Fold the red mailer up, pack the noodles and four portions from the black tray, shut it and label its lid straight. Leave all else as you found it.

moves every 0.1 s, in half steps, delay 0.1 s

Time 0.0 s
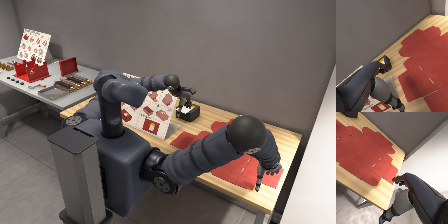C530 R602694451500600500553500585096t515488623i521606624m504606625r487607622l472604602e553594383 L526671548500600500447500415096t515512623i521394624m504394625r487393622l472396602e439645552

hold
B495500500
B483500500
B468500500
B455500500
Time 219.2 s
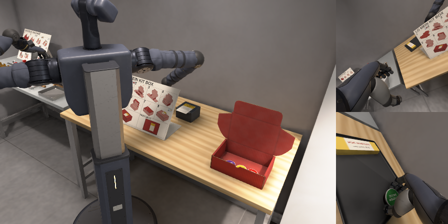C530 R496720670499600505488495599048t515512624i521570626m504579625r488570622l472571609e542619601 L335631592504600509456510411066t515494624i521413625m504413625r488412622l472410609e288617502

R500494500t500509499i499498499m500498500
R500468500t501515498i499495498m500497499
R500438500t501516498i499492498m500496499
R500414500i500490498r500499500
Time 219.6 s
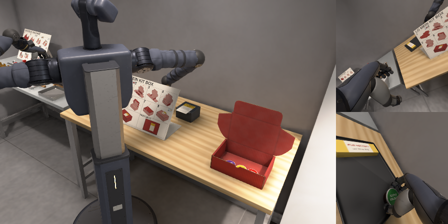C530 R496716670499600505488495599043t515516624i521571625m504577625r488569622l472570609e543618600 L335631592504600509456510411066t515494624i521413625m504413625r488412622l472410609e288617502

R500400500t501514498i500488497m500497500r500496499l500498500
R500394500i500487497m500497500
R500396500
R500396500
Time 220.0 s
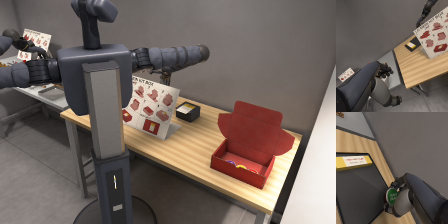C530 R496694670500600505488495599041t515516624i522570625m504575625r487568622l472569609e547609592 L335631592504600509456510411066t515494624i521413625m504413625r488412622l472410609e288617502

R500396500e515482463
R500396500t500510499i499491498m500500501r500498500e511486465
R498396501t500511499i499490498m500499500
R500398500t500510499i499491498m500499500
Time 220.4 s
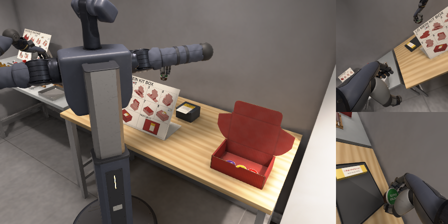C530 R497671670500600505488495599041t515516624i521570625m504575625r487568622l472568609e550604584 L335631592504600509456510411066t515494624i521413625m504413625r488412622l472410609e288617502

R500396500t500512498
R500398494t500513498i499491498r501497499
R501402482t500514498i500490498
R507420454500496500500t501515498i500489498e511490454
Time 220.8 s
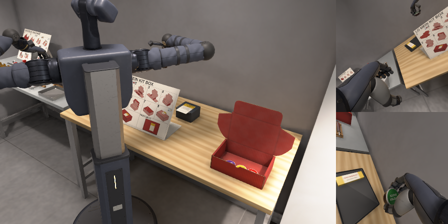C530 R497649669499600505488495599041t515516624i521569625m504574625r487567622l472568609e551601580 L335631592504600509456510411066t515494624i521413625m504413625r488412622l472410609e288617502

R512442426503492501500r500498499e513484423
R515458407503490501500e511482402
R515466401501488502500m500499499
R514468403501488502500
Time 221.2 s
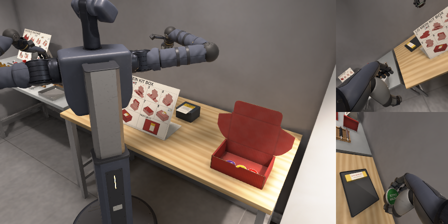C530 R499637652499600507482493598041t515516624i522569626m504574625r487567621l472568609e554598565 L335631592504600509456510411066t515494624i521413625m504413625r488412622l472410609e288617502

R512470410500490500500
R510476424500492500500
R507482443501494502500
R507492469
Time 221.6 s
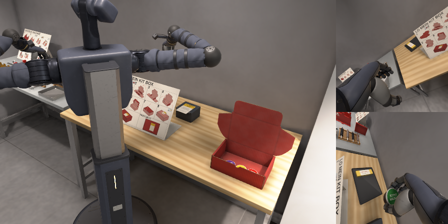C530 R501631634498600508476492597041t515516624i522569626m504574624r487567621l472568609e553597543 L335631592504600509456510411066t515494624i521413625m504413625r488412622l472410609e288617502

Rt500513498i499490497m500499500r500499500
Rt500511499i499491498m500500501
R499500503
hold
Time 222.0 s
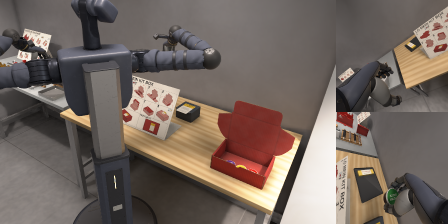C530 R502631632498600508475492596041t515516624i521569626m504575625r487568622l472568609e552597537 L335631592504600509456510411066t515494624i521413625m504413625r488412622l472410609e288617502

Rt501511499 B500500495
B500500486
B500500475
R504500500 B500500465
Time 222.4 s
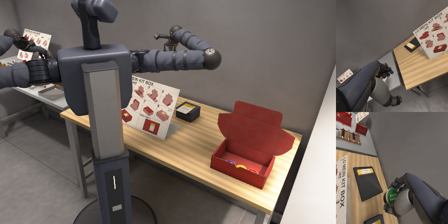C530 R505630630498600508478492597041t515516624i521569626m504575625r487568622l472568609e552597536 L337631594504600509454510412066t515494624i521413625m504413625r488412622l472410609e288617504

L503500503 B500500456
B500500448
B500500441
B500500434
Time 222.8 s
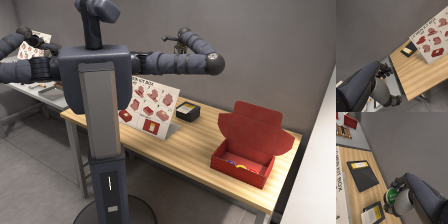C530 R520630618499600508491492599041t515516624i521569626m504575625r487568622l472568609e553597520 L348631607505600508442510419066t515494624i521413625m504413625r488412622l472410609e287617523

R502500499 B500500429
B500500424
B500500421
B500500420
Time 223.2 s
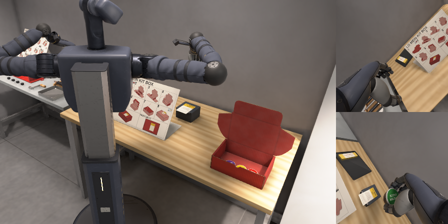C530 R539630595501600508513492599041t515516624i521569626m504575625r487568622l472568609e550597493 L369632622507600507426510434066t515494624i521413625m504413625r488412622l472410609e291617552

B500500420
R498500499 L500500500 B500500420
B500500422
B500500426
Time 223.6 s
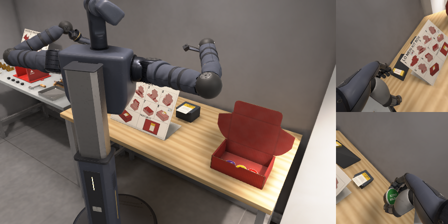C530 R554630566502600508536492593041t515516624i521569626m504575625r487568622l472568609e540598464 L396632633508600505412510454066t515494624i521413625m504413625r488412622l472410609e303617584

B500500431
B500500437
B500500445
B500500453
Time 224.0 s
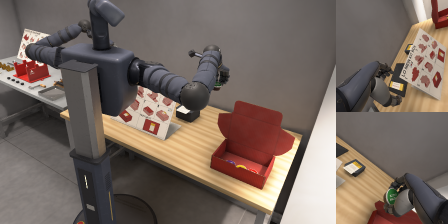C530 R561631540504600507554492583041t515516624i521569626m504575625r487568622l472568609e526598442 L420631637509600503404509472066t515494624i521413625m504413625r488412622l472410609e320617609

R499498502 B500500461
L498500499 B500500470
B500500480
R500500502 L498500501 B500500491
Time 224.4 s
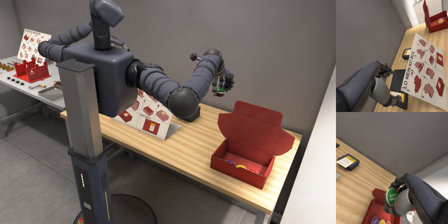C530 R563630525505600507563492577041t515516624i521569626m504575625r487568622l472568609e516597430 L433631637509600502402509483066t515494624i521413625m504413625r488412622l472410609e331617622

Re506506501 L496500501
hold
hold
hold
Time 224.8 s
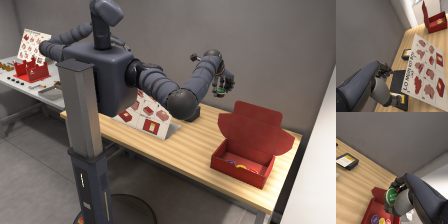C530 R563630524505600507564492576041t515516624i521569626m504575625r487568622l472568609e515598429 L433632637509600502402510484066t515494624i521413625m504413625r488412622l472410609e332617623

hold
Re506518499
Re516542502
Re525560506
Re524558510
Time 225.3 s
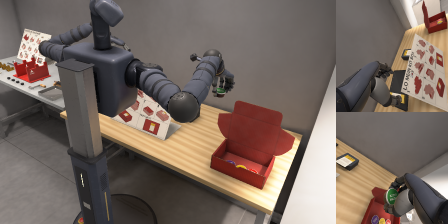C530 R563630524505600507564492577041t515516624i521569626m504575625r487568622l472568609e517603429 L433632637509600502402510484066t515494624i521413625m504413625r488412622l472410609e332617623

Re524556512
Re525554516
Re525552518
Re523554518
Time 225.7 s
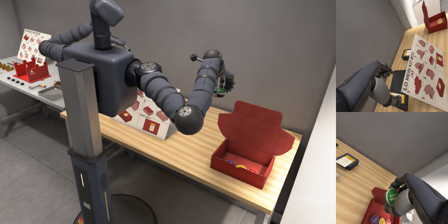C530 R563630524505600507564492577041t515516624i521569626m504575625r487568622l472568609e522615432 L433631637509600502402510484066t515494624i521413625m504413625r488412622l472410609e332617623

Re524550522
Re523548524
Re521544523
Re521542525
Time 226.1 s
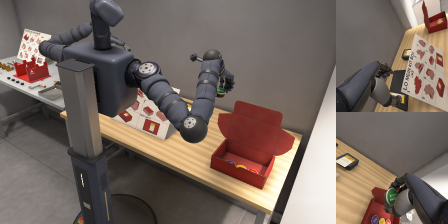C530 R563630524505600507564492576041t515516624i521569626m504575625r487568622l472568609e527626437 L433631637509600502402510484066t515494624i521413625m504413625r488412622l472410609e332617623

Re520540527
Re517534524
hold
hold
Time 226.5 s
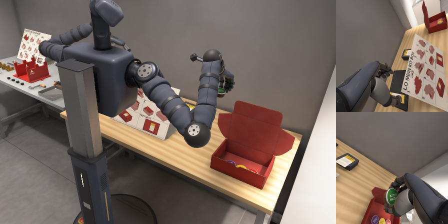C530 R563630524505600507564492577041t515516624i521569626m504575625r487568622l472568609e531635442 L433631637509600502402510484066t515494624i521413625m504413625r488412622l472410609e332617623

hold
R506528493500498500500
R515558489e455534483
R521580482500496500500e442544485
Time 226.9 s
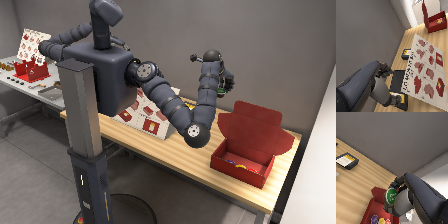C530 R564633524505600506563492577041t515516624i521569626m504575625r487568622l472568609e530636441 L433632637509600502402510484066t515494624i521413625m504413625r488412622l472410609e332617623

R523590481500494498500t501512498i499490497m500499499r501499500e434544485
R523594481502494499500t501514498e431538486
R523594481502494499500t501515497i499489497m500498499e437528488
R523594481500496498500t501515498m500499500e446498477
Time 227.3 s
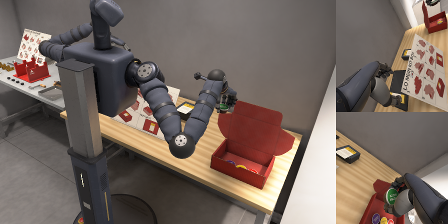C530 R568651520505600507560491579041t515516624i521569626m504574625r488568622l472568609e516645438 L433631637509600502402510484066t515494624i521413625m504413625r488412622l472410609e332617623

R523594481500496498500r500498500e459464466
R523594479500494498500e475444466
R523596479500494498500e494440472
R525594481502496499500e511438480
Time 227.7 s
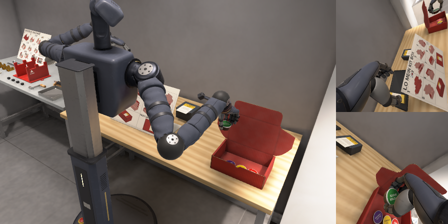C530 R574672516505600508557491582041t515516624i521569625m504574625r488568622l472568609e508640432 L433632637509600502402510484066t515494624i521413625m504413625r488412622l472410609e332617623

R526594485502496499500e524456493
R527594500500496498500e535492510
R529592517e542520522
R528588529e548532532
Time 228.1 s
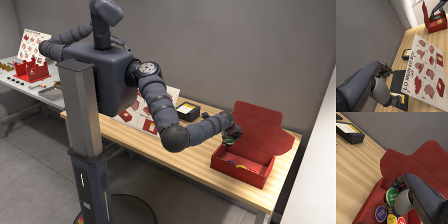C530 R579693513505599509554490583041t515516624i521569625m504574625r488568622l472568609e512632431 L433631637510600502402510484066t515494624i521413625m504413625r488412622l472410609e332617623

R525584533500500500500e546534533
R515572522e528536529
R508560508e484570525
R502550500e445606533
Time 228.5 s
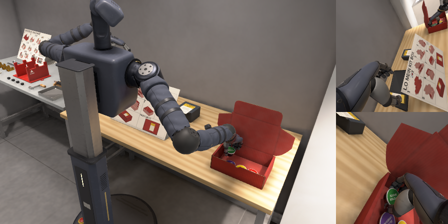C530 R584712519505600508554490584041t515516624i521569625m504574625r488568622l472568609e521639438 L433632637509600502402510484066t515494624i521413625m504413625r488412622l472410609e332617623

R496538501e447592533
R495522503e470550522
R500510502e490518508
Re498504501
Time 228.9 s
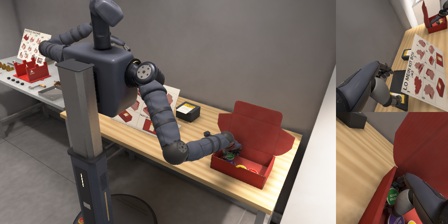C530 R584720520506599509554490584041t515516624i521569625m504574625r488568622l472568609e512656443 L433631637510600502402510484066t515494624i521413625m504413625r488412622l472410609e332617623

hold
hold
Rt501508499i500494499
R500500498t500501500i500499500m500499500r500499500
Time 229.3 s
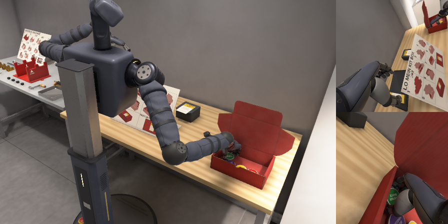C530 R584720520506599509554490584041t515516624i521569625m504574625r488567622l472568609e512656444 L433631637509600502402510484066t515494624i521413625m504413625r488412622l472410609e332617623

Rt500499500i500501500m500501500r500502500l500502500
Rt500497500i500502500m500503500r500503500l500503500
Rt500497500i500503500m500505500r500505500l500505500
R498500500t500494500i500510500m500508500r500510500l500510500
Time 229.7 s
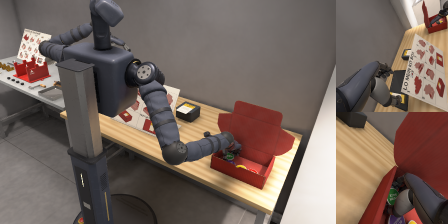C530 R584720519506599509554490584044t515514624i521571626m504575625r488569622l472570609e512656444 L433632637509600502402510484066t515494624i521413625m504413625r488412622l472410609e332617623

Rt500487500i500519500m500516500r500520500l500520499
Rt500489500i500518500m500519500r500518500l500519498
Rt500492500i500511499m500517499r500513499l501512498
Rt500498500m500511499
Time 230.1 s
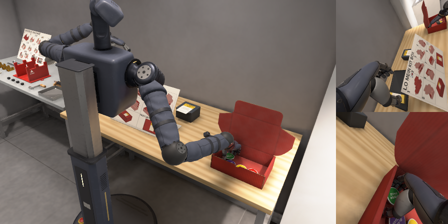C530 R584720519506599509554490584072t515503625i521589626m504591625r488587622l472590609e512656443 L433631637509600502402510484066t515494624i521413625m504413625r488412622l472410609e332617623

Rm500506499l500501500
R500500500t500501500i500499500m500501500
Rt500507501i500496501m500496501
R499500498t500512501i500493501m500494501e503492497
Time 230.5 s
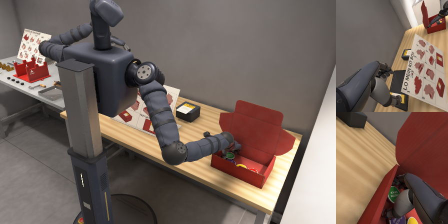C530 R584720519506599509554490584080t515501624i521592625m504600624r488592621l472594608e512656443 L433631637509600502402510484066t515494624i521413625m504413625r488412622l472410609e332617623

R499486498t501515500i500493500m500494500e511476488
R500460498m500496500e522450474
R497432495t500490499i500506499e524432467
R488414489500496500500e517418463
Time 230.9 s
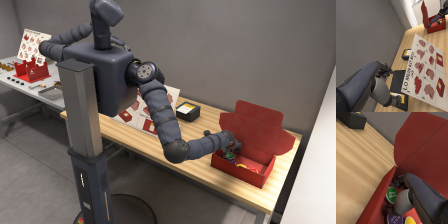C530 R584716519506599509554490584059t516515625i521584626m504593625r488592621l472594608e514651441 L433632637509600502402510484066t515494624i521413625m504413625r488412622l472410609e332617623

R477408484500494502500e500422463
R470408481498492501500i500502500e492422465
R459412491498486501500e486432470
R450420513500480502500e486456480
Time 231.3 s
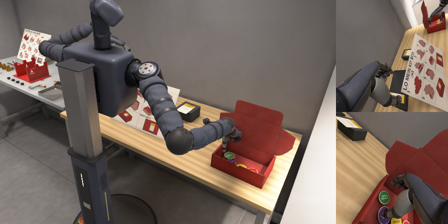C530 R580697516505600508551490586075t515502624i521592625m504592625r488593621l472594608e515634433 L433632637509600502402510484066t515494624i521413625m504413625r488412622l472410609e332617623

R443430532500476500500e492476490
R442438546500474500500e505484497
R443440552502474500500e518484504
R446438557500474502500e529488507
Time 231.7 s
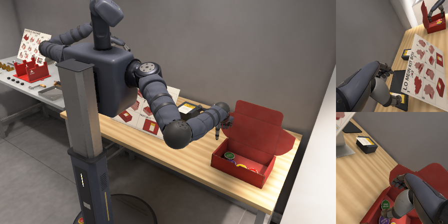C530 R568681521504600508536491593076t515502624i521592625m504592625r488593621l472594608e514626430 L433631637509600502402510484066t515494624i521413625m504413625r488412622l472410609e332617623

R450436558498476501500
R456432558498480501500
R460428557496484501500
R466426560493486503500e575482540
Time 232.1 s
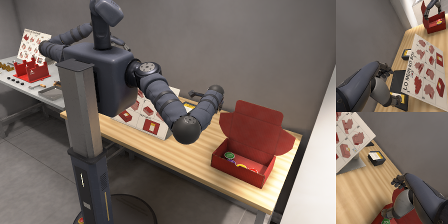C530 R557667534502600508519492598076t515502624i521592625m504592625r488593621l472594608e522623433 L433631637509600502402510484066t515494624i521413625m504413625r488412622l472410609e332617623

R468426560493486503500e582482554
R470428561493486503500e583478560
R473436553494488501500
R478446542496490501500
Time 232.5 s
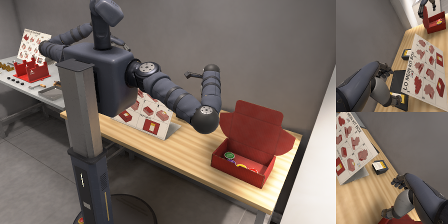C530 R549651546500600503508497600076t515502624i521592625m504592625r488593621l472594608e539619443 L433631637509600502402510484066t515494624i521413625m504413625r488412622l472410609e332617623

R484464527496492501500
R493482513
hold
hold
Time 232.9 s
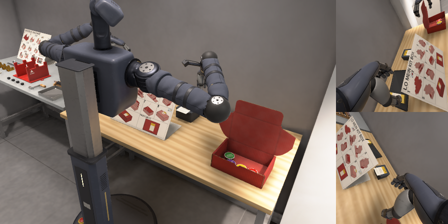C530 R546643553500600499503501600076t515502624i521592625m504592625r488593621l472594608e548614452 L433632637509600502402510484066t515494624i521413625m504413625r488412622l472410609e332617623

hold
hold
hold
R500502498
hold
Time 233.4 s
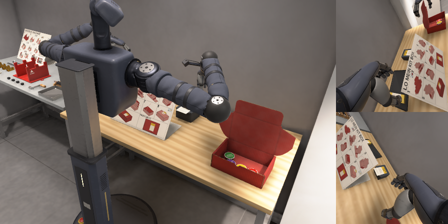C530 R546643553500600500503500600076t515502624i521592625m504592625r488593621l472594608e548614452 L433632637509600502402510484066t515494624i521413625m504413625r488412622l472410609e332617623

hold
hold
B500500501
B500500507
B500500518
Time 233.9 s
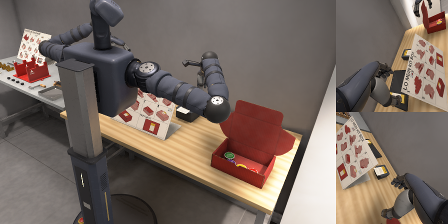C530 R546643553500600500503500600076t515502624i521592625m504592625r488593621l472594608e548614451 L433632637509600502402510484066t515494624i521413625m504413625r488412622l472410609e332617623

B500500529
R498500501 B500500538
R497500503 L496500501 B500500546
B500500554
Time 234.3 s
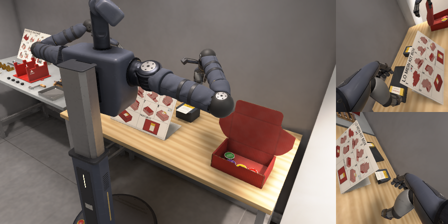C530 R542643564500600500493500600076t515502624i521592625m504592625r488593621l472594608e552614461 L422631637509600503404510474066t515494624i521413625m504413625r488412622l472410609e325617615

B500500561
B500500567
B500500573
L498500499 B500500577
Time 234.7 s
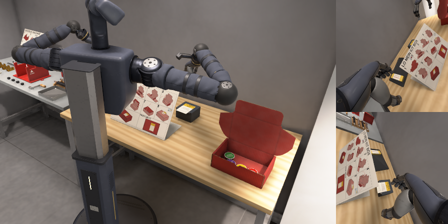C530 R531643585500600500475500597076t515502624i521592625m504592625r488593621l472594608e561614484 L399631634509600504410510457066t515494624i521413625m504413625r488412622l472410609e309616594

R497498501 B500500579
B500500580
R500500500 B500500581
B500500581
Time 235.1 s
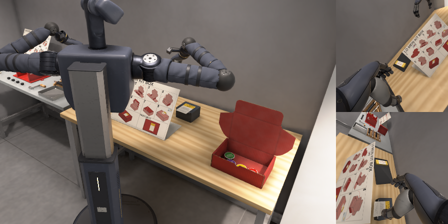C530 R512643607500600500452500588076t515502624i521592625m504592625r488593621l472594608e565614517 L373632624507600506423510437066t515494624i521413625m504413625r488412622l472410609e294616564

B500500578
B500500574
L500500500 B500500569
B500500564
